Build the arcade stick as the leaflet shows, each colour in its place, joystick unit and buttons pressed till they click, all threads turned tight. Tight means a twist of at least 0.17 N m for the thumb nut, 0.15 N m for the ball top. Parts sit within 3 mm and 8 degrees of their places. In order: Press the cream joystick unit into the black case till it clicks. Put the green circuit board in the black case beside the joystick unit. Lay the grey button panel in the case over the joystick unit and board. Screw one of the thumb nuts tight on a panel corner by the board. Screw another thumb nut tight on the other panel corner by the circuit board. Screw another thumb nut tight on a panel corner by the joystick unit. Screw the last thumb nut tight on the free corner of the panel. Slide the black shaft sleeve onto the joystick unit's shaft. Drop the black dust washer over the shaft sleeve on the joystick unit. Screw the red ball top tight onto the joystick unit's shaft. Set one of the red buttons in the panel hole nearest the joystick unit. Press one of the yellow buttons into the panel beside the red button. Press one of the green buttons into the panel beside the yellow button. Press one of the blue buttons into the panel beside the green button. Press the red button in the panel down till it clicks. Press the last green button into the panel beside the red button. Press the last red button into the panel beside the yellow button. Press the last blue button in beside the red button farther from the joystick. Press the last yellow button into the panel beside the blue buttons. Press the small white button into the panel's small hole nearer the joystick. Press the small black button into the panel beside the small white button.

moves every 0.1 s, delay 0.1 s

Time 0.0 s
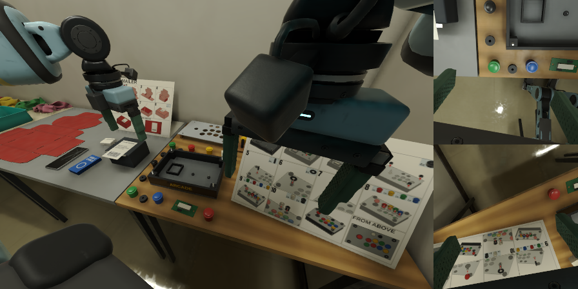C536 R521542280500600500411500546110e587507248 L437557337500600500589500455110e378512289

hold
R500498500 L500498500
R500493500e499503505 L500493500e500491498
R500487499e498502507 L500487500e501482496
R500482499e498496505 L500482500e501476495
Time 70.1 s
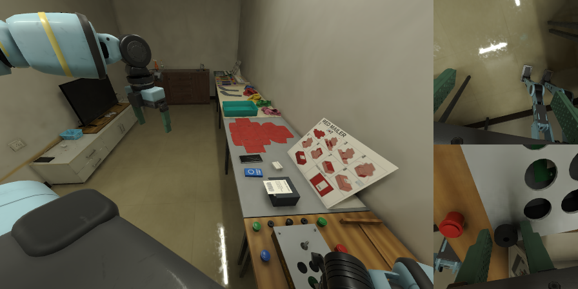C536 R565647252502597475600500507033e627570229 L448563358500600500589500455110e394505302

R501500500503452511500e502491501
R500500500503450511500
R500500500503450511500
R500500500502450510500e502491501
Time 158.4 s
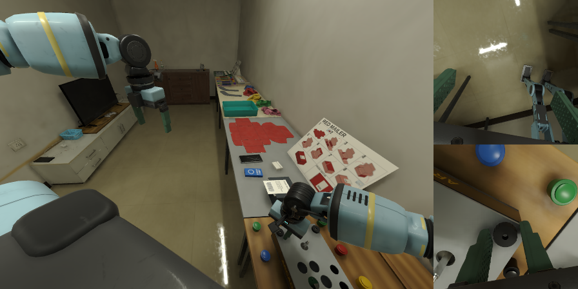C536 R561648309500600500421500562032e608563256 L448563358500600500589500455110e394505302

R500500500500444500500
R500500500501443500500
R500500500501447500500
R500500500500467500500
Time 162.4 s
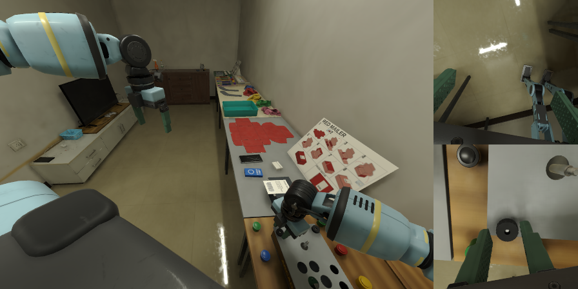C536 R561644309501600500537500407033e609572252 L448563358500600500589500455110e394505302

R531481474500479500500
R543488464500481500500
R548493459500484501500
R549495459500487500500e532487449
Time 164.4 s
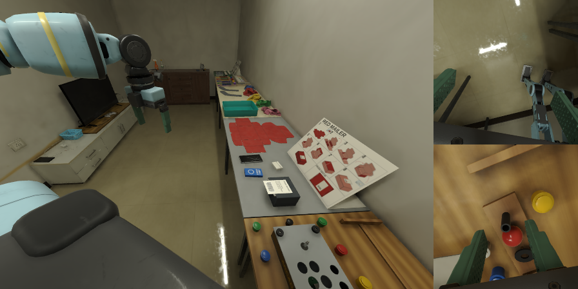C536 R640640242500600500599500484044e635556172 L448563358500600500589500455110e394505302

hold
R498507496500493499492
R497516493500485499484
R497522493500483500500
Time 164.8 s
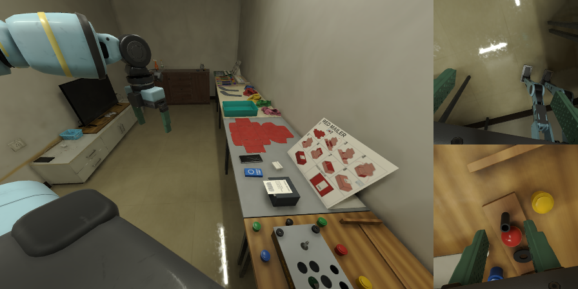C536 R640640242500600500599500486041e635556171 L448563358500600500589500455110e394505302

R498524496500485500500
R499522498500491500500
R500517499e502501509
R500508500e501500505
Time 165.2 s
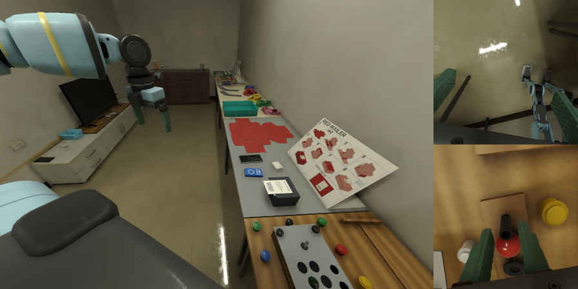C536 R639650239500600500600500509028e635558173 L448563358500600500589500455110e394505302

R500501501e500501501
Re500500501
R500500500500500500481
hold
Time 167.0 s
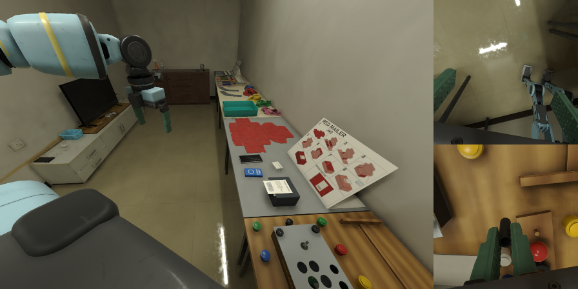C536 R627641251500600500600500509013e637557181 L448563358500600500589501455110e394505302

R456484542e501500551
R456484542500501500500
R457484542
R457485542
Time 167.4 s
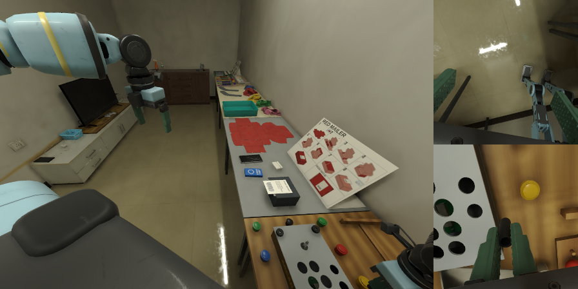C536 R608633270501600500600499508013e637558202 L448563358500600500589501455110e394505302

R456485543e485498556
R457486542e481496554
R461489539500501501500
R466494533
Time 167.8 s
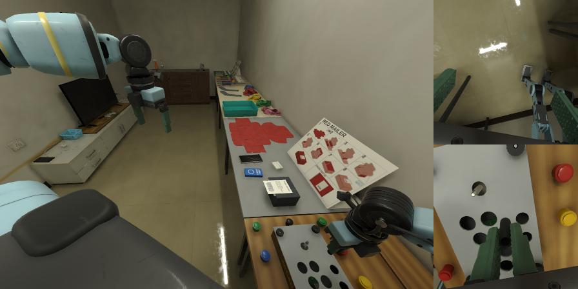C536 R587626291501600500600499508013e631558227 L448563358500600500589501455110e394505302

R480506518
R494514506
R500512500
hold
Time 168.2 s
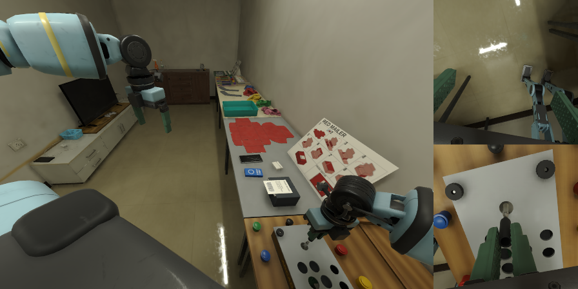C536 R580629298500600499600500507013e624560238 L448563358500600500589501455110e394505302

hold
hold
R500505501500500499500
R500510501
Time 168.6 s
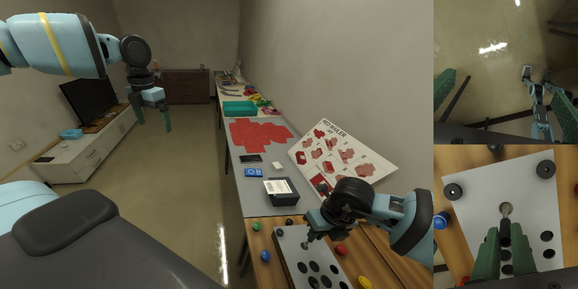C536 R580630298500600500600500507013e624560238 L448563358500600500589500455110e394505302

R500511501
R501509501
R500507500
R500504500
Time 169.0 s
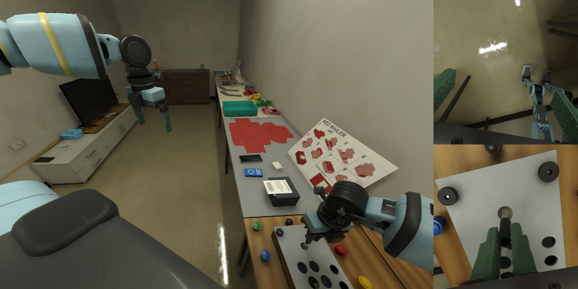C536 R580634298501600500600499507013e624562239 L448563358500600500589500455110e394505302

R500502500
R500502499
R500504499
R500504500
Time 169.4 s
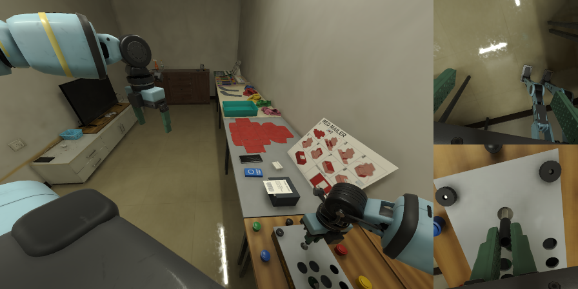C536 R580636298501600500600499507013e623563239 L448563358500600500589500455110e394505302

hold
hold
hold
hold
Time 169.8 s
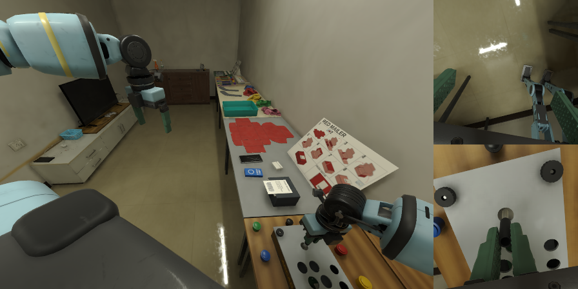C536 R580636298501600500600499507013e623564238 L448563358500600500589500455110e394505302

R501511500
R501521500
R501524500
R501520500500500499511
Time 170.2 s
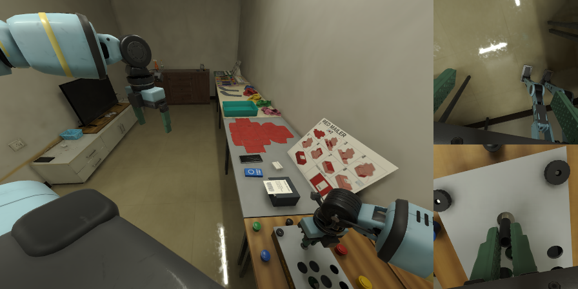C536 R580642298501600500600499507013e623566239 L448563358500600500589500455110e394505302

R501512500
hold
hold
R499498500
R500491500
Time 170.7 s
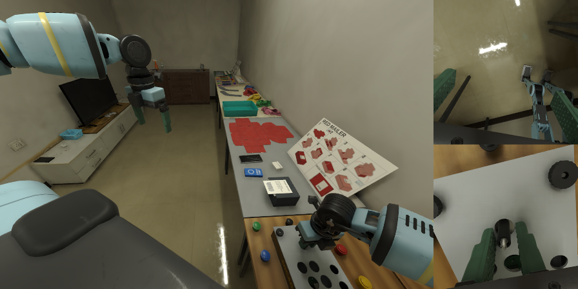C536 R580646298502600500600498507024e622569239 L448563358500600500589500455110e394505302

R500482500500500500503e504488499
R502475498e506484497
R505474493500500500505e509485491
R517483478500499501500e517489475
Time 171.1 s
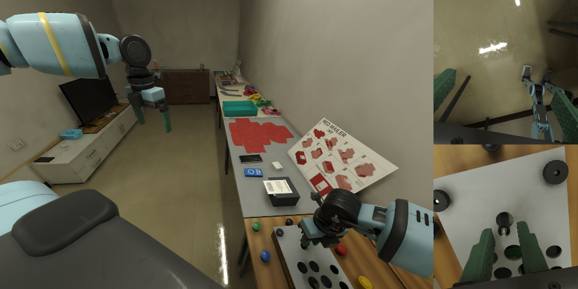C536 R580639298502600500600498507027e623564238 L448563358500600500589500455110e394505302

R531496462500499501503e523493458
R537504453
R538506452
R538508452
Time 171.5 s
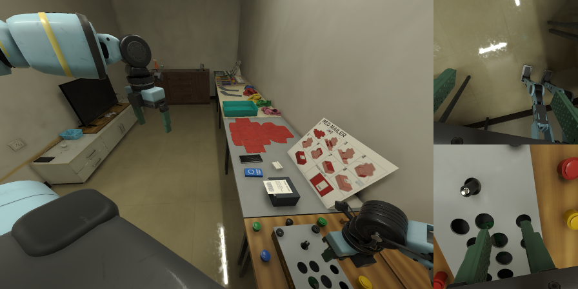C536 R591636283501600500600499508035e632561222 L448563358500600500589500455110e394505302

R539508452500499500504
R538509451
R538510451
R538510452
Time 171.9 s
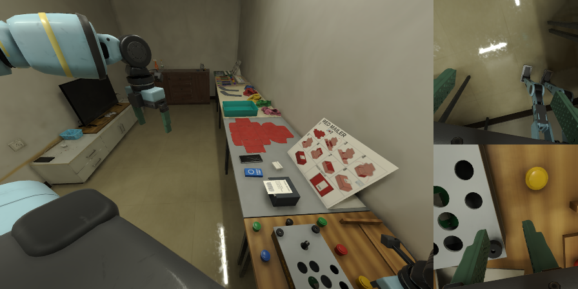C536 R608639262500600501600500509039e637560195 L448563358500600500589500455110e394505302

R538510452499500500506
R539510452
R538510453500499499500
R535509456
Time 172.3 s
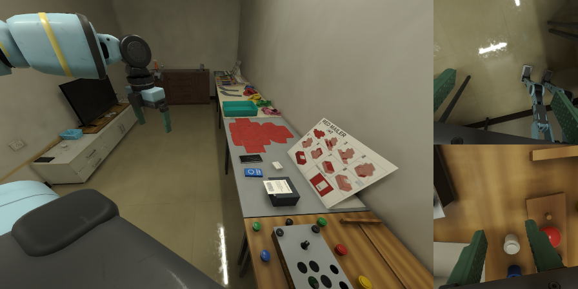C536 R623643243500600500600500509045e635556171 L448563358500600500589500455110e394505302

R531508461500500500503
R523506471
R515504482
R507502491
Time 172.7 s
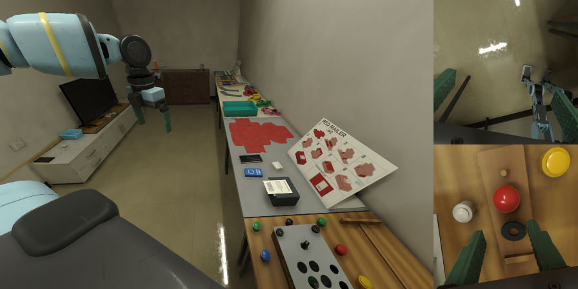C536 R638647223500600500600500510048e630553158 L448563358500600500589500455110e394505302

hold
hold
hold
hold
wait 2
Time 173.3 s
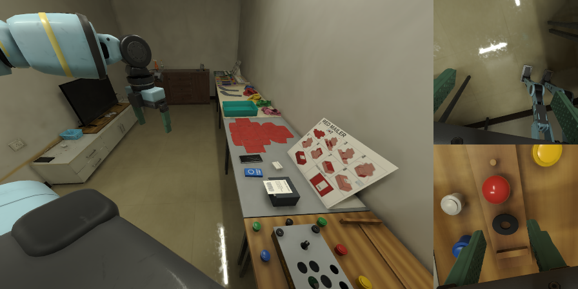C536 R640647221500600500600500510048e629552157 L448563358500600500589500455110e394505302

R500500501
hold
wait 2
R501500499499514500500
R502500499497529501500
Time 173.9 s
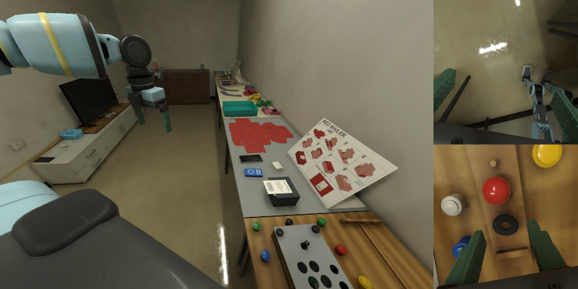C536 R640647221500600500600500510048e629552157 L448563358500600500589500455110e394505302

R502501499497535501500
R501501500497533501500
R501500499498520500500
R501500499499507500500
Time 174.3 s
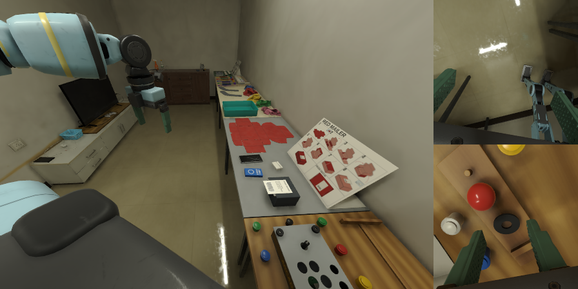C536 R640648221499600497595500469048e630553159 L448563358500600500589500455110e394505302

hold
hold
R498506497500497500500
R496514495500494500500
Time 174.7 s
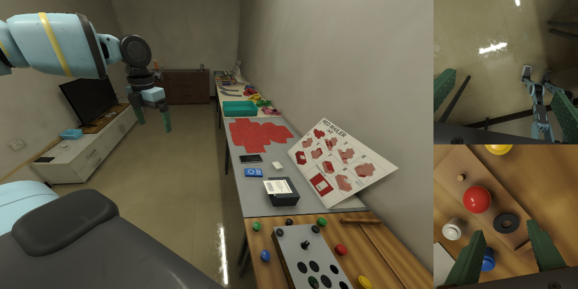C536 R641648220498600495590500457048e630553159 L448563358500600500589500455110e394505302

R496520494500493500500
R497522496500493500500
R499519497500495500500
R500513499
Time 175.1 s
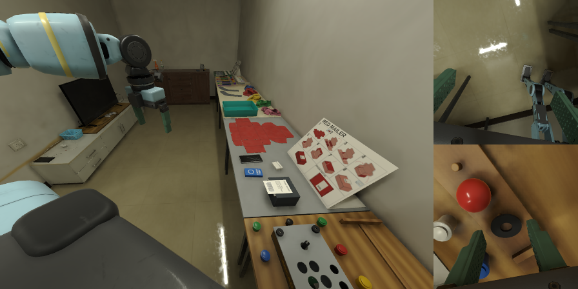C536 R639656218498600495594500466048e631554161 L448563358500600500589500455110e394505302

R500506500
R500502500
hold
R500500500500500500484
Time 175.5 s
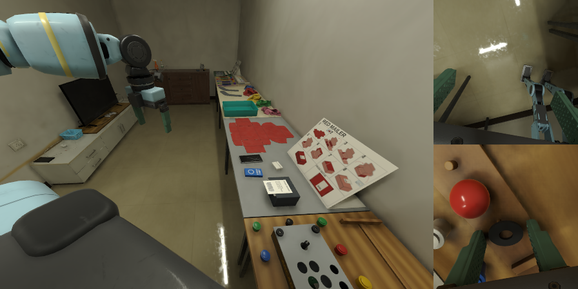C536 R639659218498600495595500468048e632556162 L448563358500600500589500455110e394505302

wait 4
R500500500500500500497
R500500500500500500497
R500500500500500500497
R500500500500500500497
R500498500500500500497
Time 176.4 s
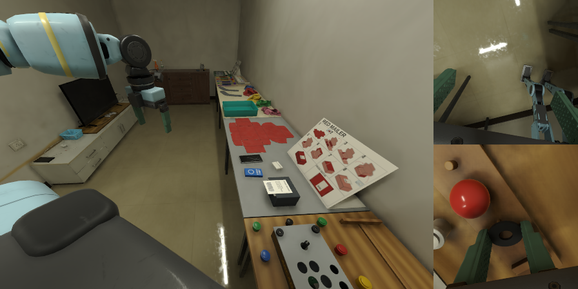C536 R639659218498600495595500468034e632556162 L448563358500600500589500455110e394505302

R500490500500500500497
R499482502499500500497
R490479512497499501497
R480480524495497501497
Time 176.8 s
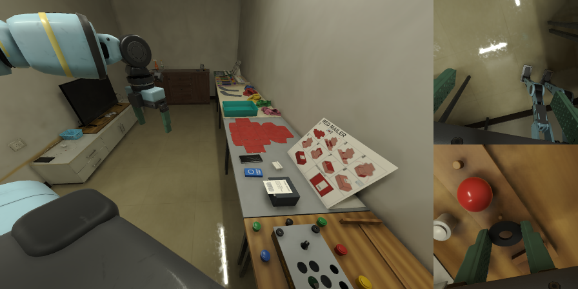C536 R639654219498600494595500468034e631554161 L448563358500600500589500455110e394505302

R472481537494497501497
R467482545495498501497
R463482548496498501500
R462482549497498501500e509508551
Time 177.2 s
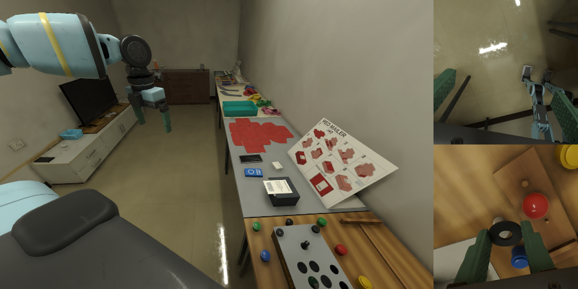C536 R628646233497599487596499471034e635558172 L448563358500600500589501455110e394505302

R463482549497498501500
R464482549
R463483549498499501500
R463483549497498501500
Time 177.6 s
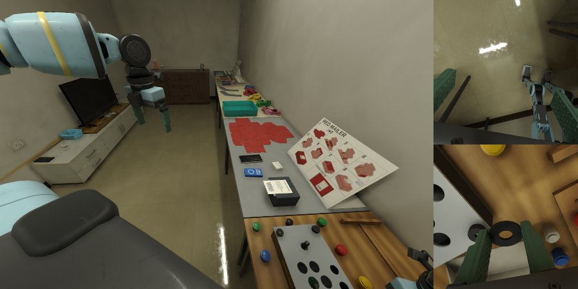C536 R612638255497598483596498474034e637561195 L448563358500600500589501455110e394505302

R463483549497498501497
R463483548497499501497e483499559
R463484548497499501497e478497558
R464485548497498501497
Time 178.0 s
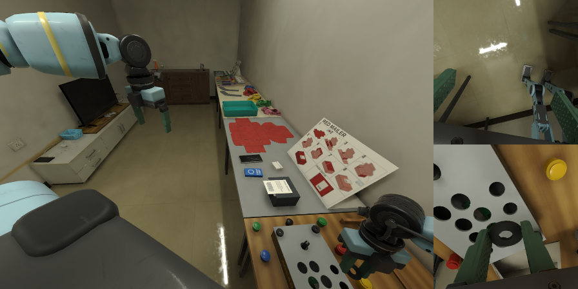C536 R593630279496597477597499476034e632563222 L448563358500600500589501455110e394505302

R466488544495497502497
R471492537494497502497
R483504521497498501497
R495514506499499500497
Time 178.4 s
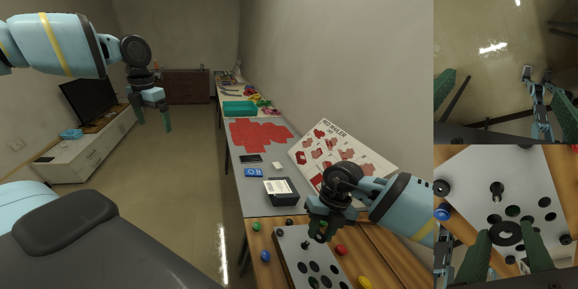C536 R580626297495595470598499480034e619563245 L448563358500600500589501455110e394505302

R501513499500499500497
R501505499500500500497
R500501500500500500497
hold
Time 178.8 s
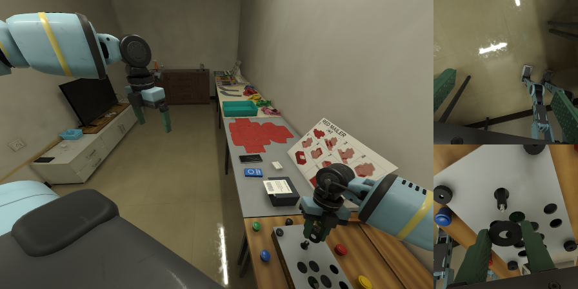C536 R580630298495595469598499481034e616565247 L448563358500600500589501455110e394505302

R500501500
R500507500
R500515501501500501500
R500520502
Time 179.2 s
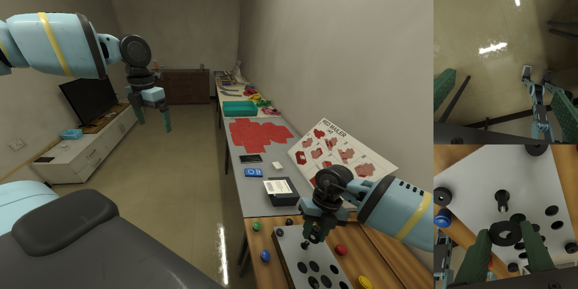C536 R579632298495595469598499481034e616566248 L448563358500600500589500455110e394505302

R501520502
R501517502
R501513502
R500509500
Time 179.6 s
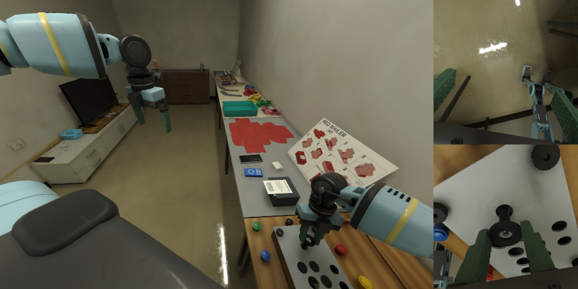C536 R580640299494595470598500481034e615570248 L448563358500600500589500455110e394505302

R499505499
R499502498
R499502497
R499503499
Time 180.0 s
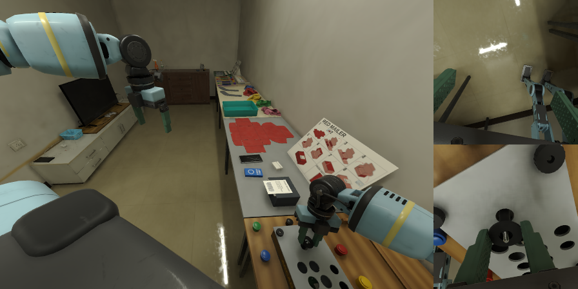C536 R580642298494595470598500481034e614571248 L448563358500600500589500455110e394505302

R500503501
hold
hold
R500500500
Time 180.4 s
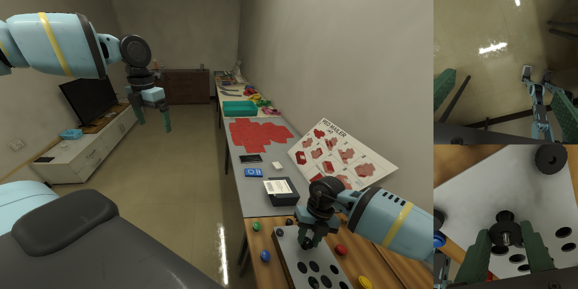C536 R580643298494595470598500481034e614572248 L448563358500600500589500455110e394505302

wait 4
R500500499
hold
hold
hold
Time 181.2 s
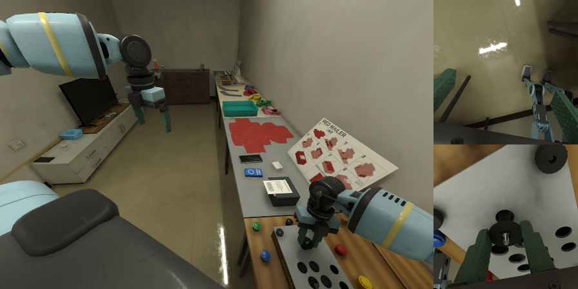C536 R579643298494595470598500481034e614572247 L448563358500600500589500455110e394505302

R501506500
R501512500
R500513500
R500510501501500501510
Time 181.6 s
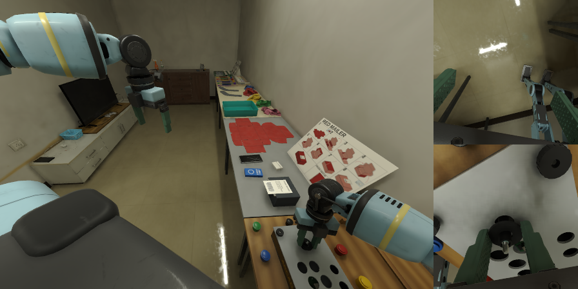C536 R580646298494595470598500481034e614573247 L448563358500600500589500455110e394505302

R500506500
hold
hold
R500498500
R500488500501495501500
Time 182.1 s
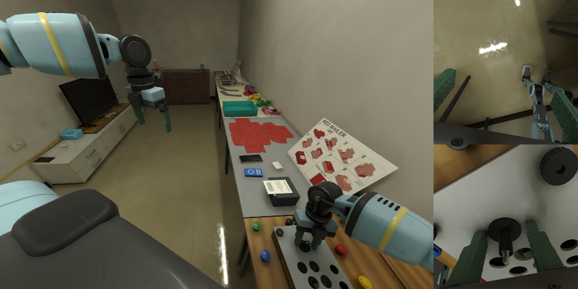C536 R580648298493595471598501481044e613574247 L448563358500600500589500455110e394505302

R500479500502487503500
R504480496504475506500
R510487490506465509500
R518491480507460510500
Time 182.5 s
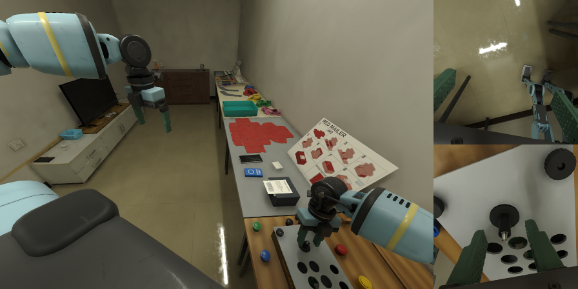C536 R580642298494596472600505496044e616571246 L448563358500600500589500455110e394505302

R526492470507459509500
R534493461507461508500e531487453
R538495454506463507500e530485445
R540496451505467505500
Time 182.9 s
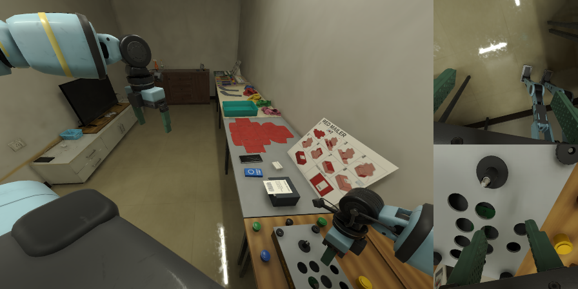C536 R591638285496598480579516560044e628566230 L448563358500600500589500455110e394505302

R540496452504470504500
R540497452504472504500
R540498452504473503500
R541499451504471503500
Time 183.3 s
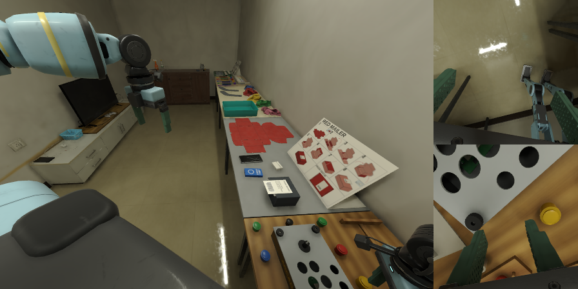C536 R608636263497599486541514590044e637561202 L448563358500600500589500455110e394505302

R540500452504467503500
R537503455504465502500
R534505459504463502500
R530507466505460502500
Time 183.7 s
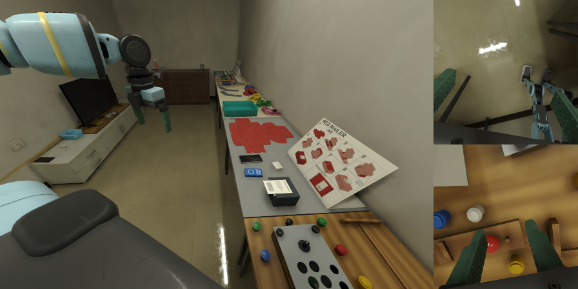C536 R624636244498600490501510600044e636556175 L448563358500600500589500455110e394505302

R525510473505458501500
R516513482505460500500
R509513490504463499500
R504509496502476499500
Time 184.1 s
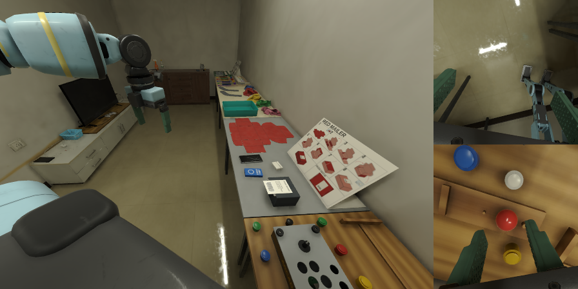C536 R636641230499600498438501579044e632553162 L448563358500600500589500455110e394505302

R501504499501491500500
hold
R500500500500500500500
hold
